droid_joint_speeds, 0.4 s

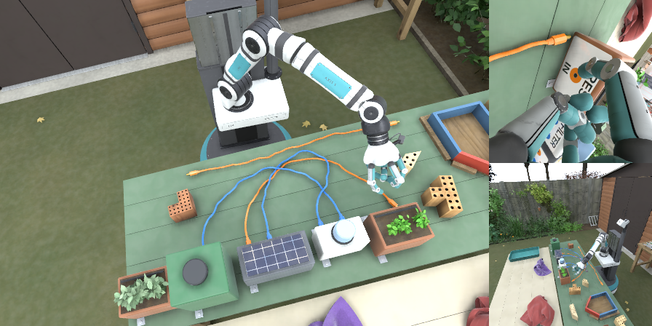R joints -42 21 85 -34 40 87, 652 406 98, 67 12 -73, 69 -47 55, 41, tips 0 30 95, 27 -9 147, 16 22 108, -17 23 146, 16 4 113. Torso joints 428. Base. Camera 986 -9 1028, -48 -1 -88, 16 98 -10

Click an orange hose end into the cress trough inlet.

[0.08, 0.02, 0.23, 0.07, -0.68, -0.41, 0.75, 0.000, 0.000, 0.000, 0.000, 0.000, 0.000, 0.000, 0.000, 0.000, 0.000, 0.000, 0.000, 0.000, 0.000, 0.000, 0.000, 0.000, 0.000, 0.000]
